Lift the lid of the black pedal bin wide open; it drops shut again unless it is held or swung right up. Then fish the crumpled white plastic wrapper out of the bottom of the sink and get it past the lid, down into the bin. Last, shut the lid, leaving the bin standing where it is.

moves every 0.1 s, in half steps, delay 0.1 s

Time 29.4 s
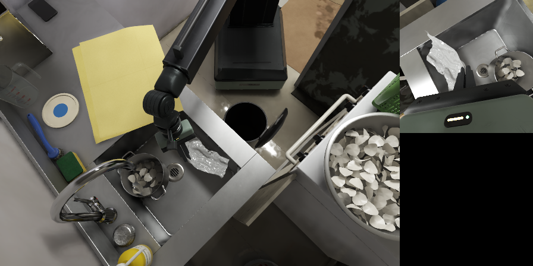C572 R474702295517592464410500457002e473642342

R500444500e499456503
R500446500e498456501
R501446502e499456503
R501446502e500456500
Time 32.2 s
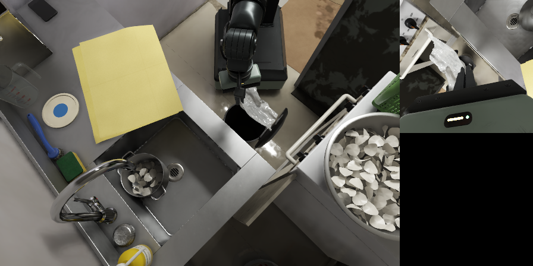C572 R521686342507600493401505485002e520619370

R537500591522518514500
R531498594524518517500
R525494594523518520500
R517490587520516519500
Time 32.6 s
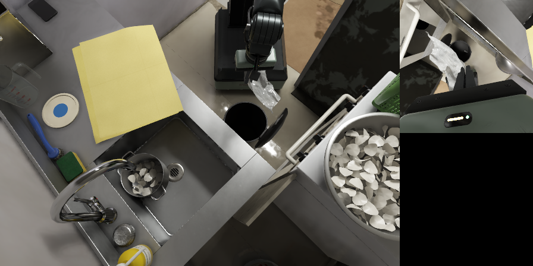C572 R528686362494600508400494499002e534619380

R512488576518514518500
R508488563515514517500
R506488550511512515500
R502492528509506509500
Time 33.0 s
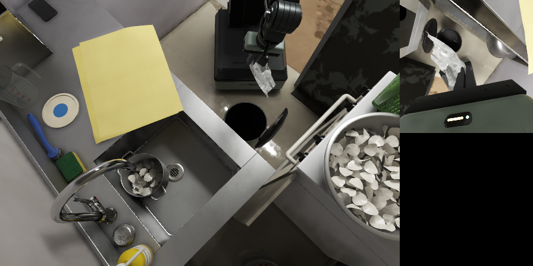C572 R531684377483596520402481508002e544619388

R501496511504502503500
hold
hold
hold
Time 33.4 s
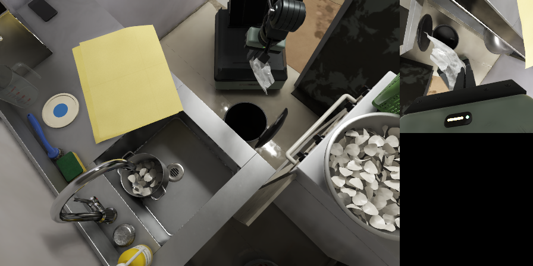C572 R531683380481595523403478509002e546619390

hold
R500500500
R500506500e500506500
R500512500e500514500
R500520500e500520500
R500526500e500526500
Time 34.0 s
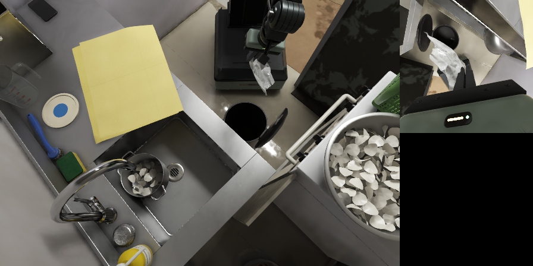C572 R531685380481595523403478509002e546621390

R500532500e500534500
R500538500e500538500
R501544502e499542503
R501550502e497544504
